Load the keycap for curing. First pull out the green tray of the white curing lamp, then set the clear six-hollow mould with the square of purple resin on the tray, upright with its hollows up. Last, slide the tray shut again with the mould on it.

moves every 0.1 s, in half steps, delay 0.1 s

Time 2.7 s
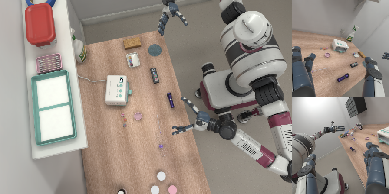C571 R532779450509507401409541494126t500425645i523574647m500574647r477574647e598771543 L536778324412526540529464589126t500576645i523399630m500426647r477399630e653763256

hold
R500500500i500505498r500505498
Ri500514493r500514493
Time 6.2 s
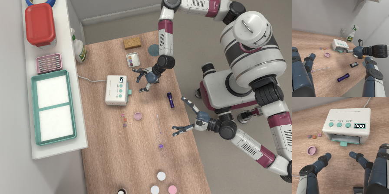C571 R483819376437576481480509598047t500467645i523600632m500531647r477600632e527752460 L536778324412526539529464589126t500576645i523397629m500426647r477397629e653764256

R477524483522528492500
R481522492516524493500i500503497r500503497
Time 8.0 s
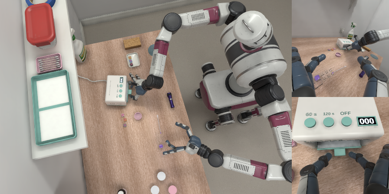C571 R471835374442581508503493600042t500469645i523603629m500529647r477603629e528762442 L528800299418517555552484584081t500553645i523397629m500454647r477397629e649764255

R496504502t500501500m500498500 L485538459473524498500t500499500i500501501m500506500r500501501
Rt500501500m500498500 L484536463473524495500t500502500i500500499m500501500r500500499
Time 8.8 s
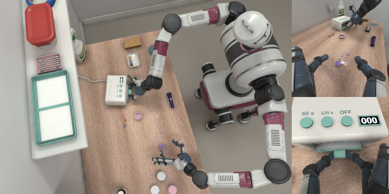C571 R471836374442581508504493600027t500476645i523596635m500520646r477596635e528762441 L522815285444547568579508560069t500547645i523401633m500460647r477401633e627758256

R518500500i500494504r500494504 L489530485475522484500
R528500500 L491528489475524484500i500495496r500497498
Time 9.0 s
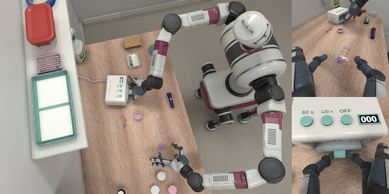C571 R472836374442581508504493600027t500476645i523592638m500520646r477592638e528762442 L521818283452556568585509553072t500546645i523403634m500457647r477403634e620756257

R537500500i500495503r500495503 L491528492476524482500m500499500
R544500498i500495503r500495503 L490528497477522481500i500496496r500496496
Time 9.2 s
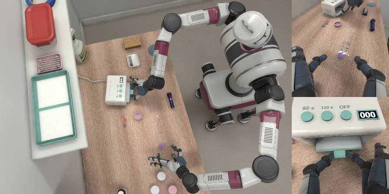C571 R476836374442581508504493600027t500476645i523589639m500520646r477589639e528761443 L521821282462564566589508544072t500546645i523401633m500457647r477402633e613754259

R548500499 L493528502480522483500i500497497r500496497
R548498499i500496502r500496502 L495524506482520484500i500497497
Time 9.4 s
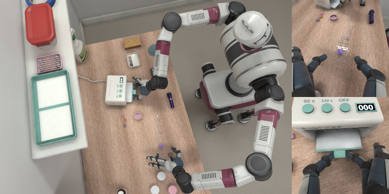C571 R480836374442581508504493600027t500476645i523586641m500520646r477586641e528760443 L520825282472572564593504536072t500546645i523400632m500456647r477400631e607753262

R544500498 L498518506486516488500
R538500498i500497501r500497501 L496510505491510492500
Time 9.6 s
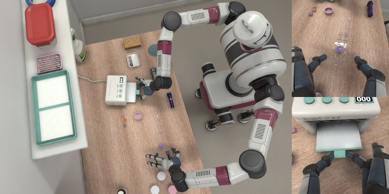C571 R486836374442581508504493600027t500476645i523584643m500520646r477584643e528760443 L520827283480577561596501529072t500546645i523400632m500456647r477398629e602752264

R531500497i500497501r500497501
R520500498500500500500i500497502r500496502 L499502502i500496496
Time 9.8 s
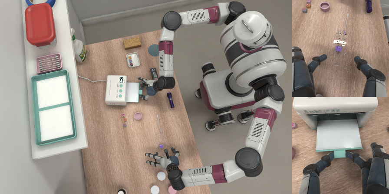C571 R489836374442581508504493600027t500476645i523582643m500520646r477582643e528759443 L519828283484579560597500526072t500546645i523400632m500456647r477398629e600752265

R511498499i500496502r500496502
hold
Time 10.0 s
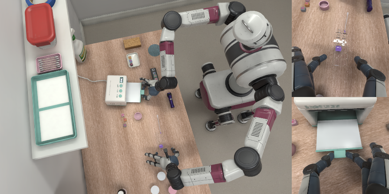C571 R491836374441581508504493600027t500476645i523581644m500520646r477580644e528759443 L519828283484579560596500526072t500546645i523400632m500456647r477398629e600752265

R500500500i500499500
Ri500499500
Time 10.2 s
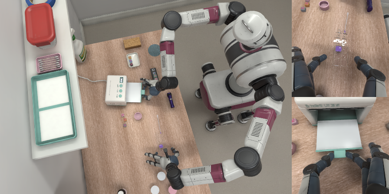C571 R491836374442581508504493600027t500476645i523578645m500520646r477579645e528759443 L519828283484579560596500526072t500546645i523400631m500456647r477398629e600752265

Rt500510497m500486495 Li500497498m500501500
Rt500504499m500494498r500499500 L500508503500502500500t500498500m500504500
Rt500499500m500501500r500499500 L499520507500504500500t500500499m500501500
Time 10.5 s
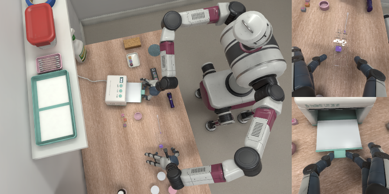C571 R491836374442581508504493600027t500476645i523577645m500521646r477579645e528759443 L519829283484579560597500526071t500546645i523399630m500457647r477398629e600752265

Rt500498500m500502500r500501500 L499530510500504500500t500499500m500502500
Rt500497500i500501500m500503500r500501500 L500532513500504500500t500495499i500502501m500508499r500502502
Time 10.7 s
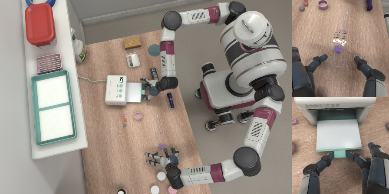C571 R491836374442581508504493600030t500475645i523577645m500522646r477579645e528759443 L519831284485579560597500525070t500546645i523398629m500458647r477398629e599754266

R500494500t500496500m500503500 L501526508t500495500i500499500m500505500r500499500
R500486500t500491500i500510495m500510500r500505497 L499518504t500488500m500511500
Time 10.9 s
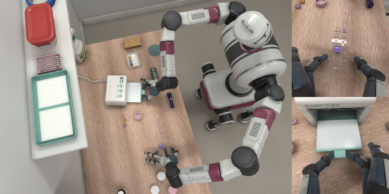C571 R491835374442581508504493600034t500473645i523578645m500524646r477580644e528759443 L519835285486579560597500523062t500543645i523399630m500463646r477398630e598755266

R500468500500498500500t500488500i500514492m500514500r500514492 L500510503t500488500m500505500
R500452503499494502500t500497500i500517489m500503500r500518488 Lm500505500
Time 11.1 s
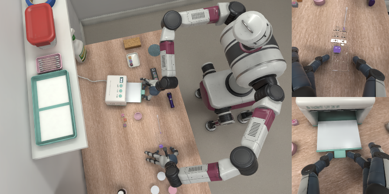C571 R491833374442581508504493600042t500469645i523583643m500529647r477582643e528757444 L519836286486579560597500523054t500538645i523398629m500467646r477398630e598756266

R503438521497488503500t500494500i500513491m500506500r500513491 L500500500t500495500m500499500
R506428542497484503500t500488500i500511492m500512500r500510492 Lt500498500m500504500
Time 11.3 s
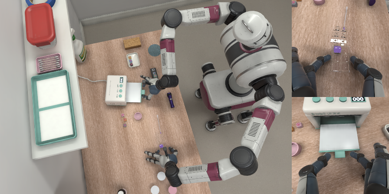C571 R492826375440580504499494600050t500465645i523595635m500533647r477596635e527753448 L519836286486579560597500523048t500534645i523398629m500468646r477398630e598756266

R508436567497484503500t500480500m500521500e501460598 Lt500495499i500504503m500511498r500502501
R513454584496484502500t500475500i500504497m500525500 Lt500491498i500506505m500517496r500505504
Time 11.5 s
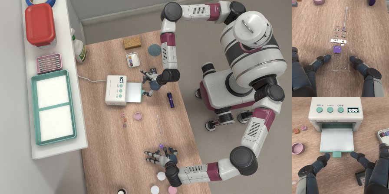C571 R492820380439579501495495600063t500459645i523600631m500540647r477599632e528748458 L519836286486579560597500523048t500534645i523398629m500468647r477398630e598756266

R514466595496484502500t500472500m500527500r500502498 L499496502t500490498i500506505m500516496r500507506
R512470597497482503500t500477500i500501499m500522500 L499488502t500488497i500506505m500517496r500506505
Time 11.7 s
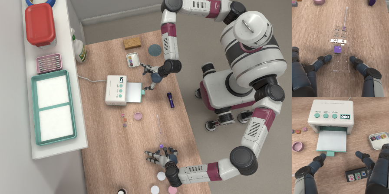C571 R494815389439579496489496599094t500445646i523602630m500556647r477601630e529745471 L519836286486579560597500523045t500533645i523402632m500470646r477403634e598755266

R514470598497482503500t500484499m500513499r500501499 L500476500i500506505r500506504
R515470597497484503500t500493499 L500462500i500507505
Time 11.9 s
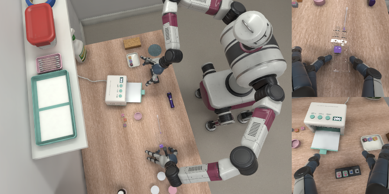C571 R495812399438578491482497598125t500430646i523602630m500572647r477602629e533743484 L519834286486579560597500523045t500533645i523405635m500471646r477407637e598754266

R515470597497484503500t500496500 L500458500i500507504r500503502
R514470595497482503500t500498500e567508625 L501464498i500507504r500505503
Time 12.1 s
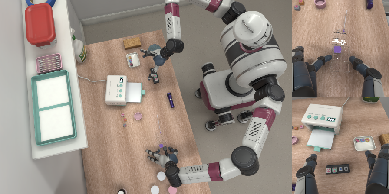C571 R497809409437577486476498597126t500426645i523601630m500574647r477602629e538743497 L519830286485579560597500523045t500533645i523409638m500470646r477410639e599752266

R511474586497482503500e570516612 L501478498i500507504r500506503
R509478570497484503500e566520590 L500490500i500507504r500504502
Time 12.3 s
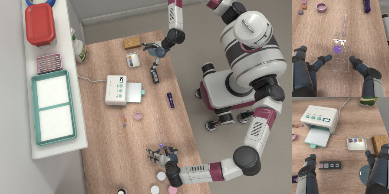C571 R498806419437576481469499595126t500424645i523601630m500574647r477602629e546744510 L519827286485579560597500523045t500532645i523413640m500470646r477413641e600751266

R507486548499488502500e550512561 Li500507504r500504502
R504490529497492500500e536510541 Li500506503r500505502
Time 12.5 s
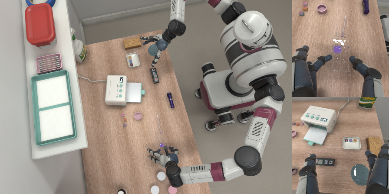C571 R499803427438575476463499593126t500425645i523601630m500574646r477602629e552746517 L519826286486579560597500523045t500532645i523418643m500470646r477416642e600750265

R501496514
R500498506500498500500 Lr500504502
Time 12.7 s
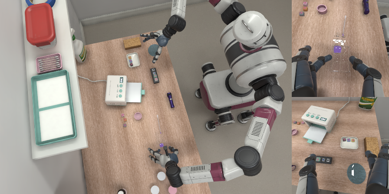C571 R500803428438574474462500592126t500425645i523601630m500574646r477602629e554747520 L519826286486579560597500523045t500532645i523421645m500470646r477419644e600750265

hold
hold
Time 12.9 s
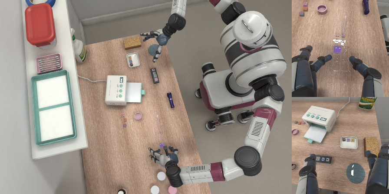C571 R500803429438574474461500592126t500425645i523601630m500574646r477602629e555747520 L519826286486579560597500523045t500532645i523422645m500470646r477421644e600750265

hold
hold
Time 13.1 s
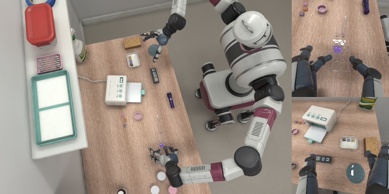C571 R500803429438574474461500592126t500425645i523601630m500574646r477602629e554747520 L519826286486579560597500523045t500532645i523422645m500470646r477421645e600750265

hold
hold
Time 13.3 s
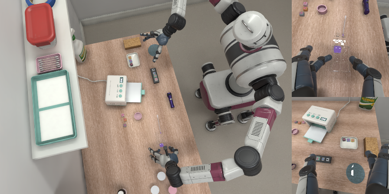C571 R500803429438574474461500592126t500425645i523601630m500574646r477602629e554747520 L519826286486579560597500523045t500532645i523422645m500470646r477422645e600750265

hold
hold
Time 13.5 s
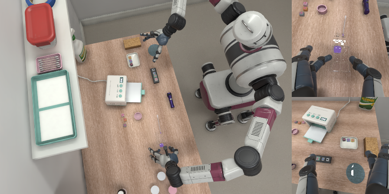C571 R500803429438574474461500592126t500425645i523601630m500574646r477602629e554747520 L519826286486579560597500523045t500532645i523422645m500470646r477422645e600750265

hold
hold
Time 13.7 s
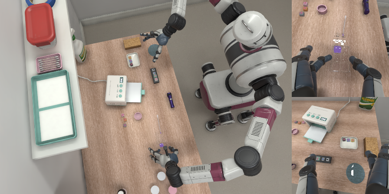C571 R500803429438574474461500592126t500425645i523601630m500574646r477602629e554747520 L519826286486579560597500523045t500532645i523422645m500470646r477422645e600750265

hold
Le492486506
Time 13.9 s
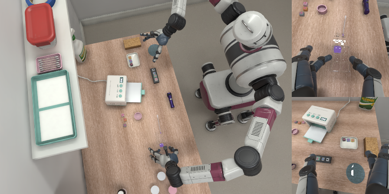C571 R500803429438574474461500592126t500425645i523601630m500574646r477602629e554747520 L519826286486579560597500523045t500532645i523422645m500470646r477422645e600750265

Le483472514
Le475464521
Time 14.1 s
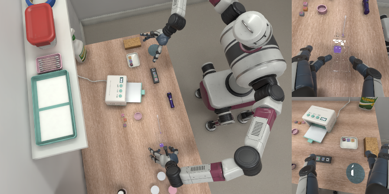C571 R500803429438574474461500592126t500425645i523601630m500574646r477602629e554747520 L519826286486579560597500523045t500532645i523422645m500470646r477422645e598748267

L502500501e475462523
L500500500498500499500e472464526
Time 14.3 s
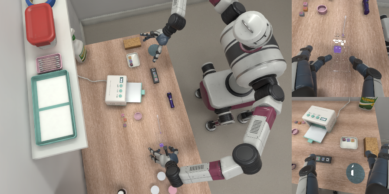C571 R500803429438574474461500592126t500425645i523601630m500574646r477602629e554747520 L519826286486579560597500523045t500532645i523422645m500470646r477422645e596744269

Le471468528
Le469470531
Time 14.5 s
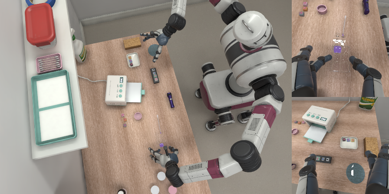C571 R500803429438574474461500592126t500425645i523601630m500574646r477602629e554747520 L519826286486579560597500523045t500532645i523422645m500470646r477422645e593740272

Le469470534
Le466476534
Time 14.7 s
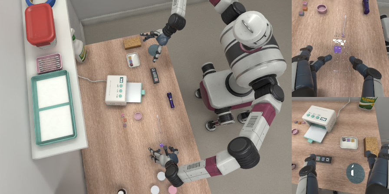C571 R500803429438574474461500592126t500425645i523601630m500574646r477602629e554747520 L519826286486579560597500523045t500532645i523422645m500470646r477422645e590737276

Le463480537
L499498504500498500500e472480534
